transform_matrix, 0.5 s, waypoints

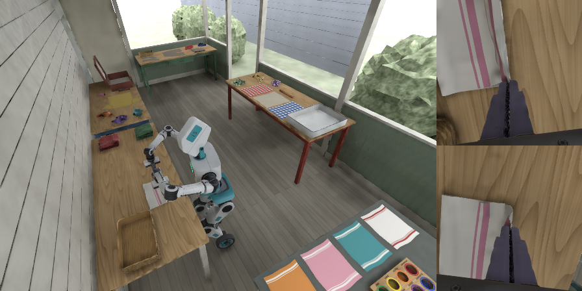R 454 -234 110, 0 2 -100, -99 -17 0, 2. L 412 12 96, 0 -2 -100, -99 -17 0, 3. Base. Camera 264 1223 1506, -21 -74 -64, -95 31 -5
right matrix: 0.170 -0.985 -0.005 0.454 -0.985 -0.170 0.024 -0.234 -0.024 0.000 -1.000 0.110; gripper: 0.002
left matrix: 0.169 -0.986 0.004 0.412 -0.985 -0.169 -0.017 0.012 0.018 -0.001 -1.000 0.096; gripper: 0.003
base: 0.000 0.000 0.000

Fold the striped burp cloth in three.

right matrix: 0.167 -0.985 -0.044 0.486 -0.986 -0.168 0.009 -0.228 -0.017 0.042 -0.999 0.097; gripper: 0.000
left matrix: 0.170 -0.985 -0.040 0.442 -0.985 -0.169 -0.029 0.018 0.022 0.044 -0.999 0.085; gripper: 0.006
